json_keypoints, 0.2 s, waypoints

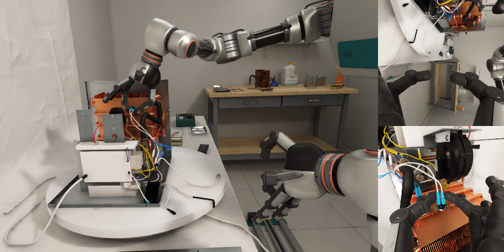R 762 -165 335, 43 -10 -90, 89 -8 44, 11, tips 0 -16 145, 23 78 145, 0 13 146, -23 78 145. L 470 157 261, 32 -90 -30, -5 -33 94, 27, tips 0 23 129, 23 -102 130, 0 -22 131, -23 -102 129. Base. Camera 662 613 475, -9 -96 -26, -99 10 -3
{"right": {"points": [710.2, -153.0, 442.2, 748.3, -163.7, 327.9, 775.7, -166.1, 341.4], "thumb": [0.0, -15.9, 144.6], "index": [23.0, 78.3, 144.7], "middle": [0.0, 12.5, 146.3], "ring": [-23.0, 77.8, 145.3]}, "left": {"points": [431.6, 265.3, 296.1, 469.3, 149.8, 282.7, 471.6, 165.2, 238.5], "thumb": [0.0, 23.0, 128.7], "index": [23.0, -102.3, 129.5], "middle": [0.0, -21.6, 130.6], "ring": [-23.0, -102.0, 129.5]}, "base": [0.0, 0.0, 0.000]}

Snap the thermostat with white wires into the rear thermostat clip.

{"right": {"points": [724.8, -167.4, 442.1, 756.6, -174.8, 326.2, 775.3, -175.9, 333.1], "thumb": [0.0, -8.7, 141.6], "index": [23.0, 78.1, 144.8], "middle": [0.0, 1.4, 141.6], "ring": [-23.0, 78.7, 144.5]}, "left": {"points": [431.7, 265.3, 295.4, 469.4, 149.6, 282.6, 471.7, 165.3, 237.3], "thumb": [0.0, 23.6, 128.7], "index": [23.0, -101.5, 130.0], "middle": [0.0, -21.5, 130.3], "ring": [-23.0, -102.3, 129.2]}, "base": [0.0, 0.1, 0.001]}
